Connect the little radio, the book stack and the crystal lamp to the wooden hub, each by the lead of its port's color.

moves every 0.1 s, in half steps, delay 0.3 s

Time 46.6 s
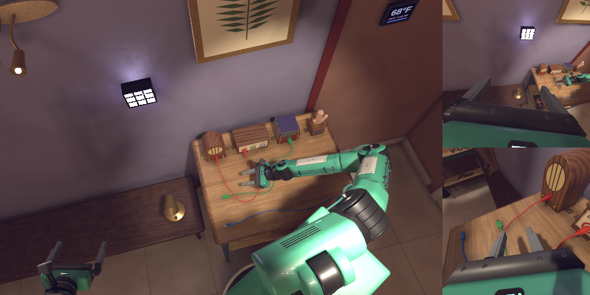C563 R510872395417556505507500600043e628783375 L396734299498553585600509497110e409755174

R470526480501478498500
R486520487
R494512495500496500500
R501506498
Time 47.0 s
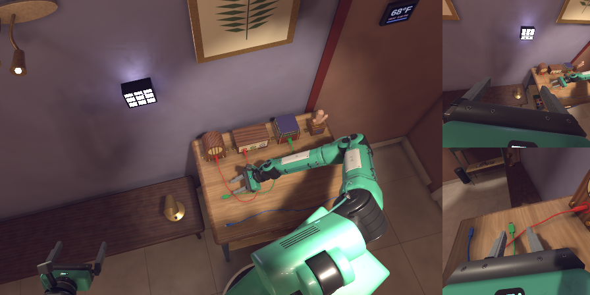C563 R498877386421559483479500598043e612781385 L395734299498553585600509497110e409755174

hold
hold
hold
hold
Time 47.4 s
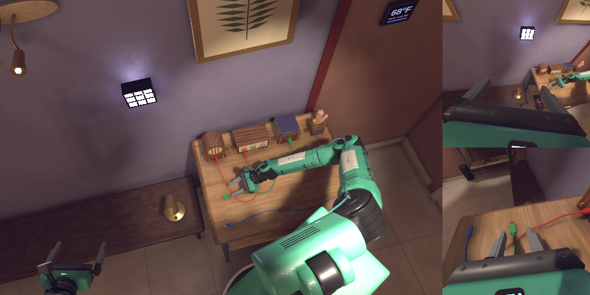C563 R496880385422559481476500597043e608783385 L396734299498552585600509497110e409755174

hold
R491498491
R480500482
R475500478
R478498481
R484498486
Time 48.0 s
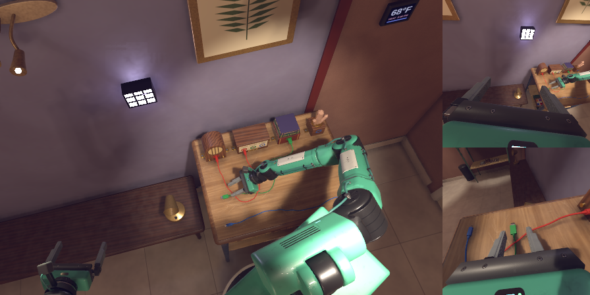C563 R495880384422559481476500597043e607783385 L396734299498553585600509497110e409755174

R492498490
hold
hold
hold
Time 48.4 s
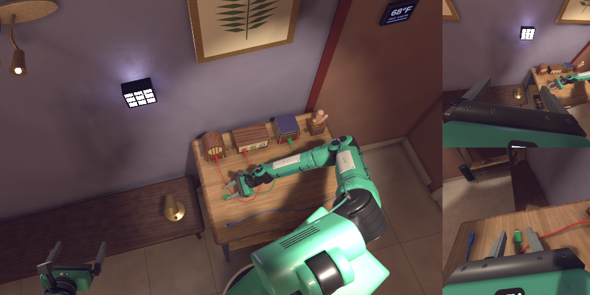C563 R490880381422559481476500597043e604784385 L395734299498552585600509497110e409755174

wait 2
R496516498500500500490
R492532499
R493536497
R496528500
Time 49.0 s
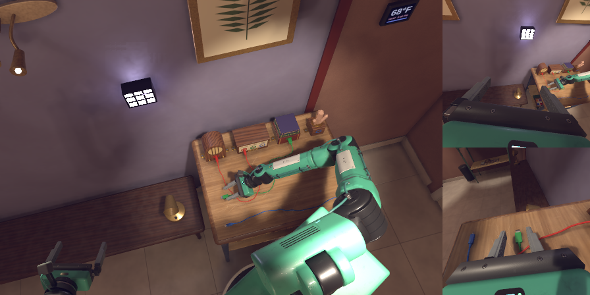C563 R490880380422559481476500597043e603784385 L395734299498552585600509497110e409755174

R498520499
R500510500
hold
hold
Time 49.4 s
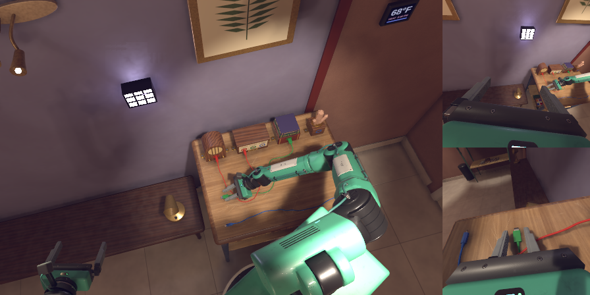C563 R489886380422559481476500597033e600790381 L395734299498553585600509497110e409755174

R501498498499500502466
hold
R503500499500500500500
hold
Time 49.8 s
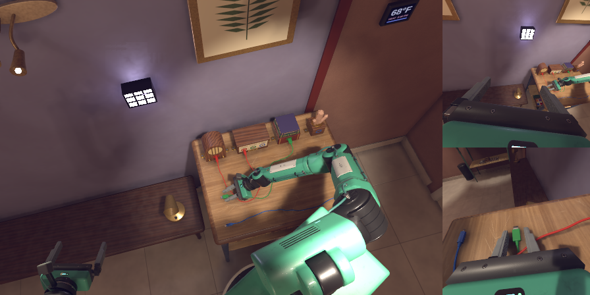C563 R488888380422559481476500597033e599791381 L396734299498552585600509497110e409755174

hold
hold
R502480501500504500500
R504462502500508500500
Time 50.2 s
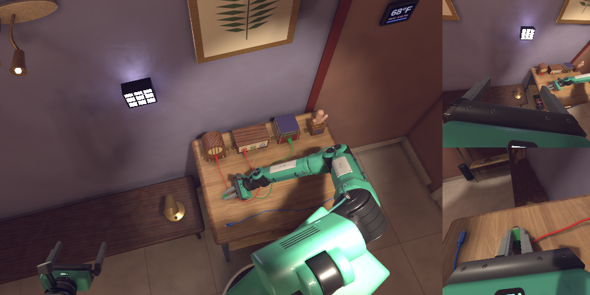C563 R488888380421559481476500597016e599791380 L395734299498552585600509497110e409755174

R506448507499518502500
R510446513499530502500
R517448521500536504500
R523454526499538506500
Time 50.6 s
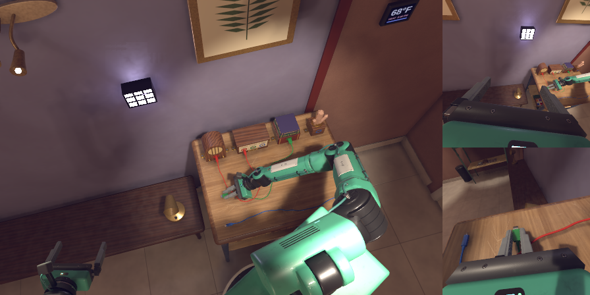C563 R489883381421559484480500598016e601789382 L395734299498552585600509497110e409755174

R533468534500538509500
R537478541501538507500
R541488545503538508500
R540492547503538508500
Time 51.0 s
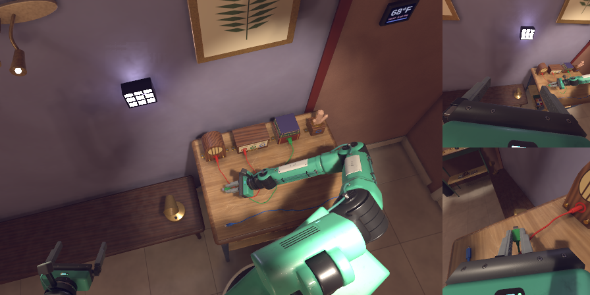C563 R492873386417556505506501600016e612787380 L396734299498552585600509497110e409755175

R543498546504538506500e534546414
R544498544502538505500
R547500543501538503500
R546500545502538501500
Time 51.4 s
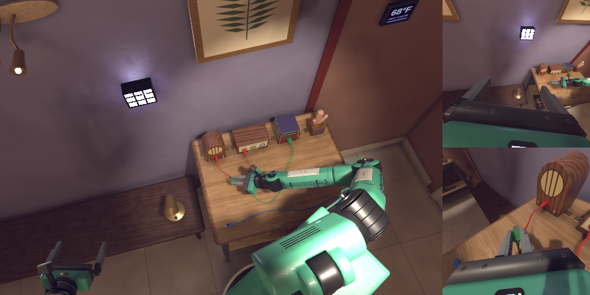C563 R500871395419552528533500595016e623794367 L396734299498552585600509497110e409755174

R546500545500538500500
R547500543498538499500
R547500541497538497500
R547502541495538496500
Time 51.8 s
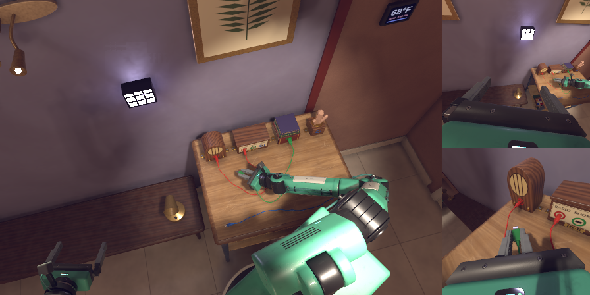C563 R510872405429551549557500582016e628801352 L396734299498552585600509497110e409755174

R545504542495538496500e488516482
R541506545494538495500e481518485
R538510548494538495500e472520490
R533514550495538496500e461520494
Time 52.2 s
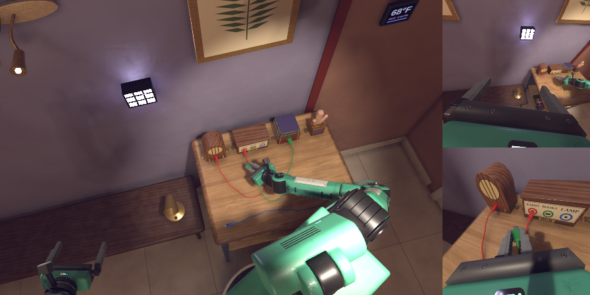C563 R518872413444553563575501566016e628803346 L396734299498552585600509497110e409755175

R525520551496538498500e450526493
R517522549496538498500
R510520542498528499500
R503516532500518500500
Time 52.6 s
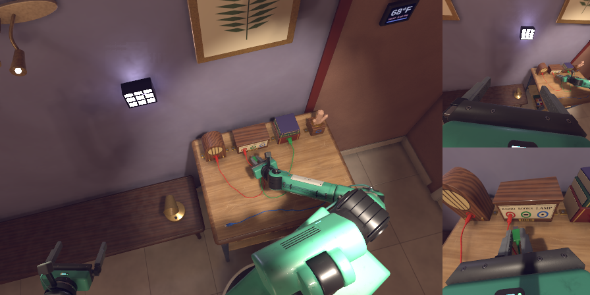C563 R526875424467558575591500540016e623807344 L396734299498553585600509497110e409755175

R502512521
R501506512
R502502505500500500500
hold
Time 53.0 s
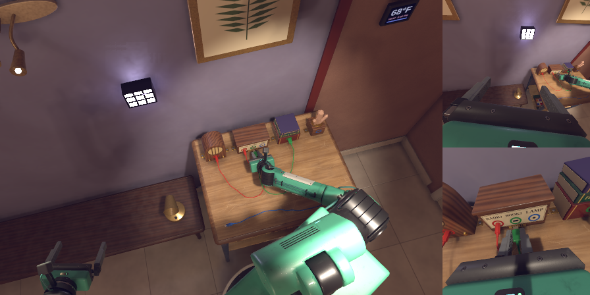C563 R528879432481559579597500523016e613812343 L395734299498553585600509497110e409755175

hold
hold
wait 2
R502500501
R500498504
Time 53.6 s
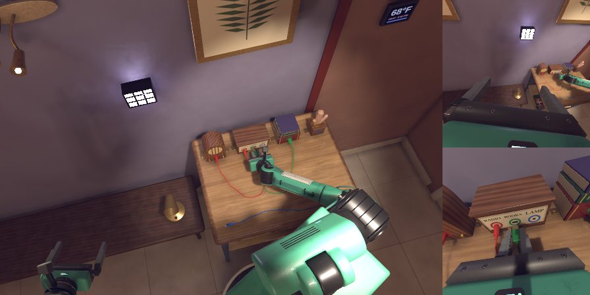C563 R527880433481559579597500523016e611812344 L395734299498552585600509497110e409755174

R499498506
R500498509
R500498511
R500498511
R500498509
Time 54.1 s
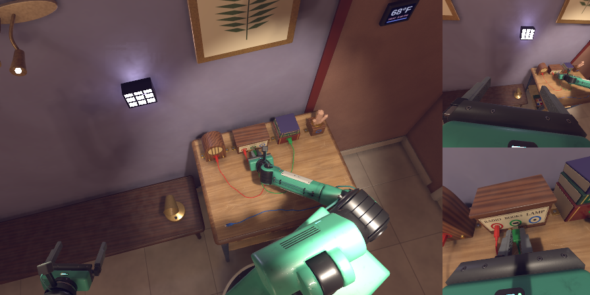C563 R527880434481559579597500523016e610812344 L396734299498552585600509497110e409755174

R500498509
R501500512
R498500514
R498500514
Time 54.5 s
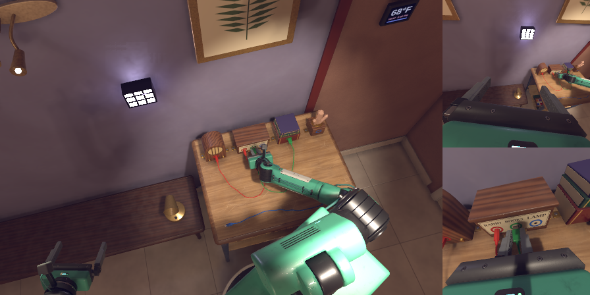C563 R527880436481559579597500523016e610812346 L395734299498552585600509497110e409755175

R497500516
R497500521
R497500521
R497500521
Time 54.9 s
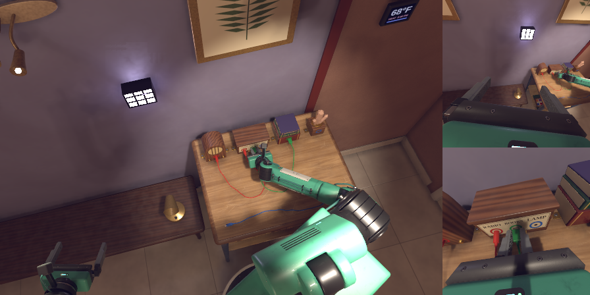C563 R527880437482559578597500523016e609812347 L396734299498552585600509497110e409755175

hold
hold
hold
R499500513
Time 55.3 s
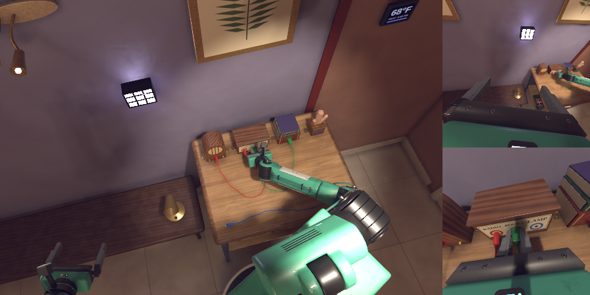C563 R526880438482560578597500523016e608811348 L396734298498552585600509497110e409755174

R500500504
R503500499
R502500496
R502500495
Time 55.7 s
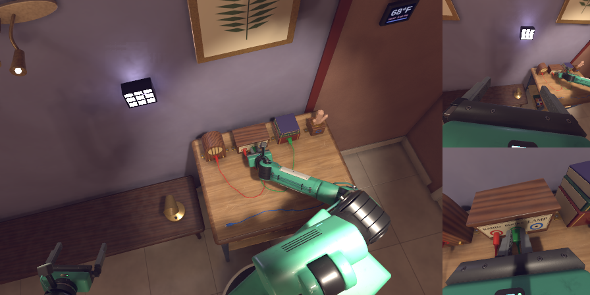C563 R526880438482560578597500523016e608811348 L396734298498552585600509497110e409754174

hold
hold
hold
hold
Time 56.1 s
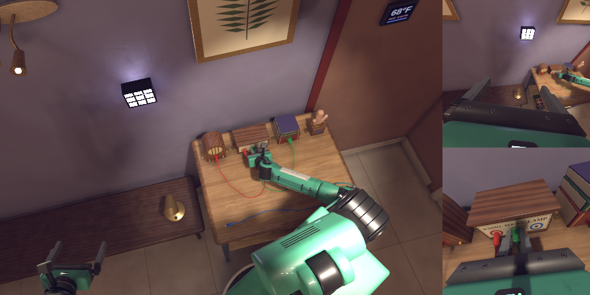C563 R526880438482559579597500523016e608812347 L395734299498553585600509497110e409755175

R502500496498500499512
hold
hold
hold
R504490491
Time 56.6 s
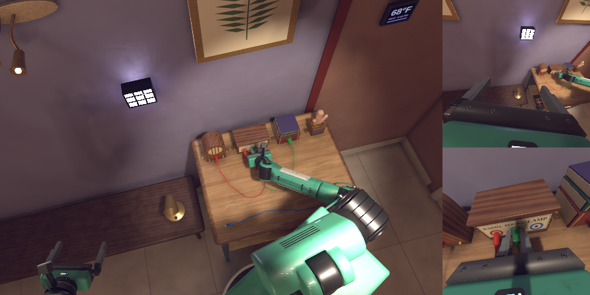C563 R526880438482559579597500523026e608812347 L396734299498552585600509497110e409755175

R508474477
R519458462500508500500
R535448450500522500500
R554456443499532502500e522512442
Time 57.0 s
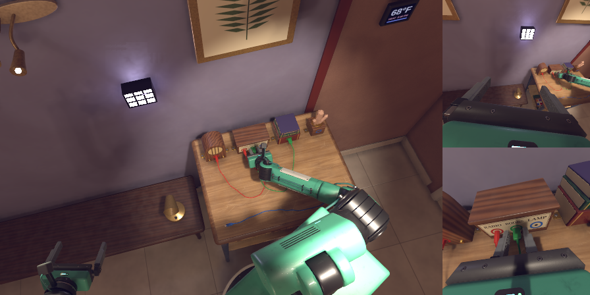C563 R527879436482559578597500523028e609811347 L395734299498553585600509497110e409755174

R569472443499536502500
R582488449500538500515
R586498455500540500500
R589504457500540500500
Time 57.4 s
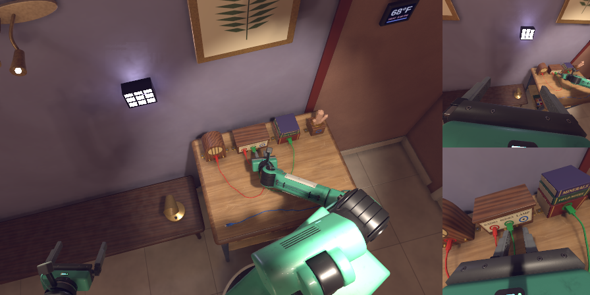C563 R535869426495560580600501506028e616812339 L396734299498552585600509497110e409755174

R591506458500540500500
R592504456500538500500
R590504455500538500500
R588504454500540500500
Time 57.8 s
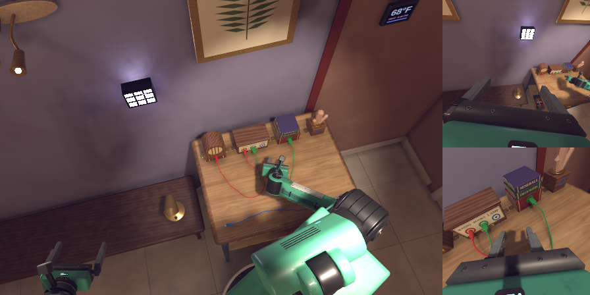C563 R550869418514560579598501482043e620813327 L395734299498552585600509497110e409755174

R588506454500540500500
R588504456500538500500
R588504454498538499500
R588504454498538499500
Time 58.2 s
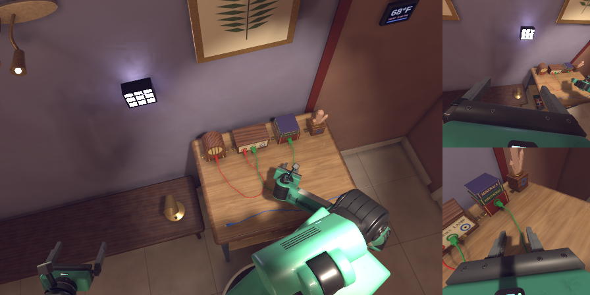C563 R571870407538560570588501452043e623813317 L396734299498552585600509497110e409755175

R589506452500538500500
R587506452500538500500e501498454
R587504452500540500500
R587504453500540500500
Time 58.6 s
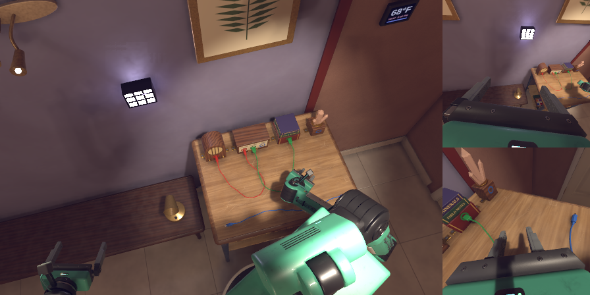C563 R590871398555561557572500430043e626813308 L395734299498552585600509497110e409755175

R587504453498538499500
R585510453498538499500
R583520456500538500500
R573528465500534500500
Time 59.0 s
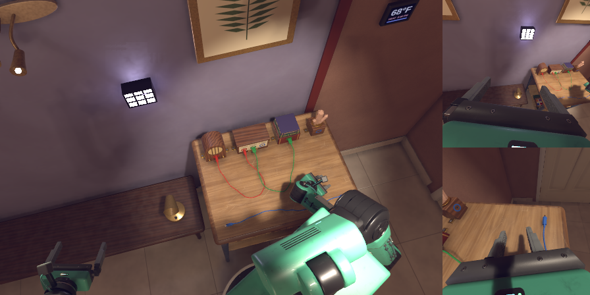C563 R608872388569560540550501413043e626812299 L395734299498552585600509497110e409755174

R554530478500526500500
R533526491500516500500
R516518498
R506510501
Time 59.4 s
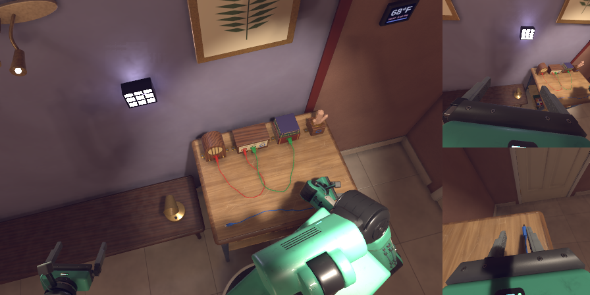C563 R623876379577560521526500404043e626811294 L396734299498552585600509497110e409755175

R504504500
hold
hold
hold
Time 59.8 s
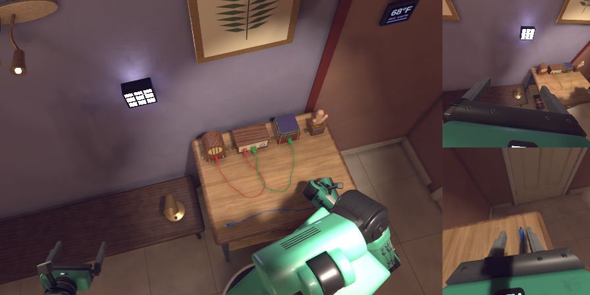C563 R626880379578560517522500402043e625812294 L395734299498553585600509497110e409755175

hold
R511514494500500500484
R520530489
R520536489
R514532493
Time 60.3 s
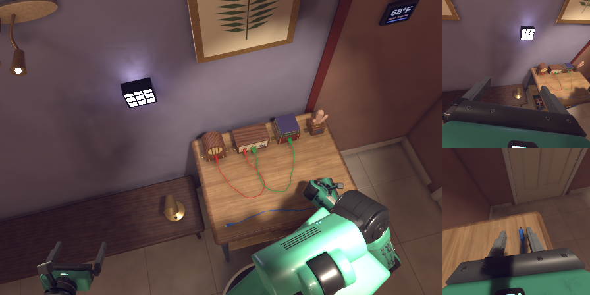C563 R626880379578560517522500402043e625812294 L395734299498552585600509497110e409755175

R508522497
R503512497
R500504500
hold
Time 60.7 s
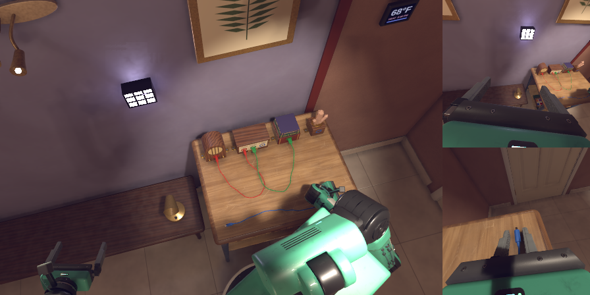C563 R630887377578560517522500402027e625812294 L396734299498552585600509497110e409755175

hold
R503500499500500500472
hold
hold
hold
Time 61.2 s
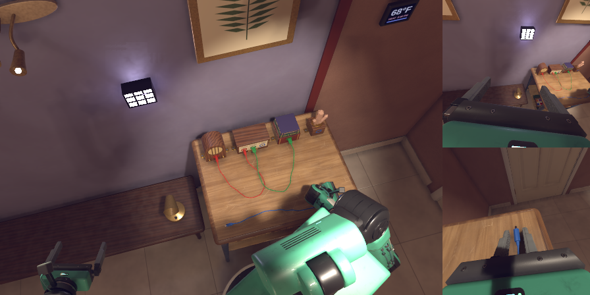C563 R630888377578560517522500402027e625812295 L395734299498552585600509497110e409755175

hold
hold
R502482501500496500500
R501464503500490500500
R500456504501478498500
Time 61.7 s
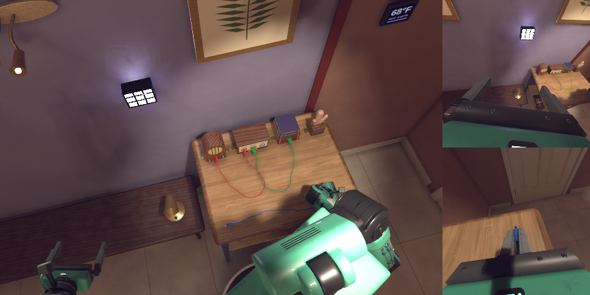C563 R630888377578560517522500402011e625812295 L395734299498552585600509497110e409755175

R500456509502468495500
R499458517503462493500
R497462525505462489500
R495468535508462488500
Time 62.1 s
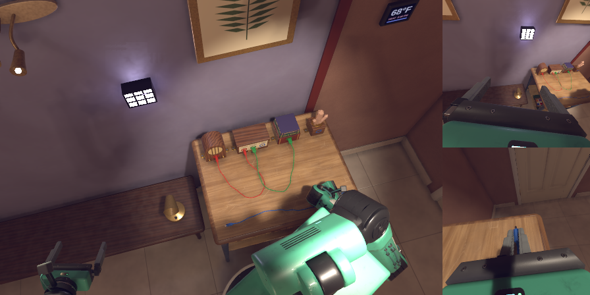C563 R629882378577560523529500404011e629809292 L395734299498552585600509497110e409755175

R495472541509462489500
R495478546509462489500
R492484551509462489500
R489492554509462491500
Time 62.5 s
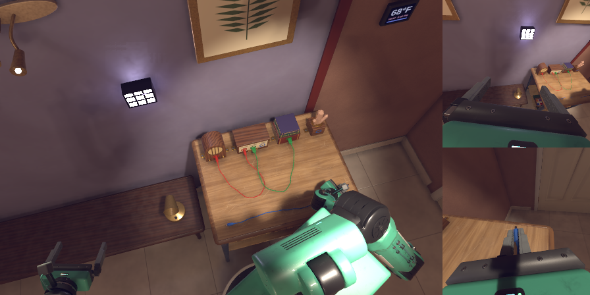C563 R628873384570552548557500418011e639803292 L395734299498552585600509497110e409755175

R488496556507460494500
R487500558503460497500
R486500560500460500500
R486500561497460503500
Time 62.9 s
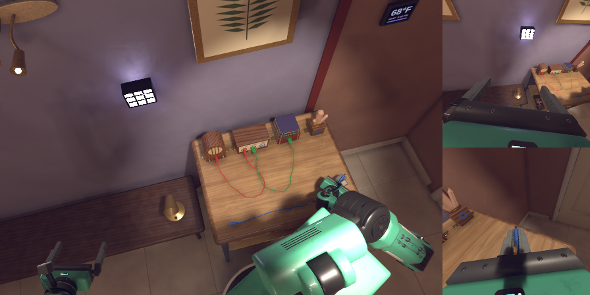C563 R626871393559545567575500434011e647798298 L396734299498552585600509497110e409755175

R485500563493460506500
R483502562489462506500
R482502564487462505500
R482502569486462502500
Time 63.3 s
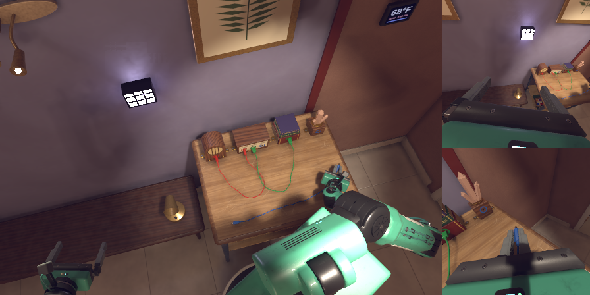C563 R623871408535545582592499461011e654792307 L396734299498552585600509497110e409755175

R483502573486462502500
R481502581486462502500
R480506589488462501500
R477514599491464500500
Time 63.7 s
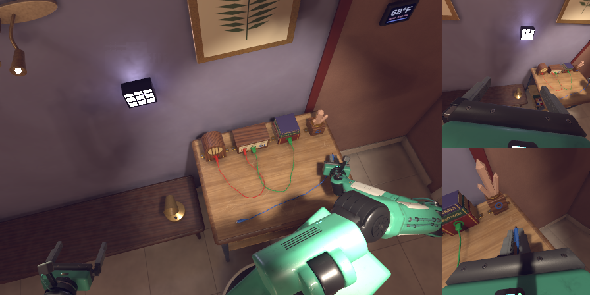C563 R620872420514552584599500484011e661784322 L396734299498552585600509497110e409755175

R478524598494468499500
R484526580498478499500
R488524556500486500500
R493516530
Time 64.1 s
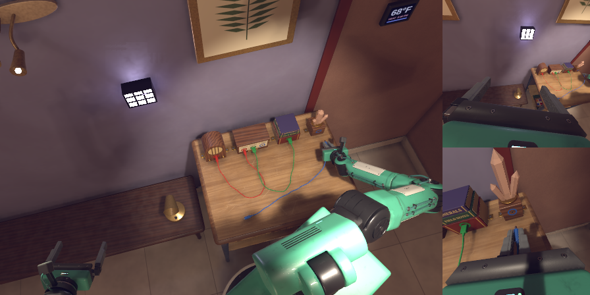C563 R615874439491560580599500511011e660778340 L396734299498553585600509497110e409755175

R497508512
R499502502
R500500500
hold
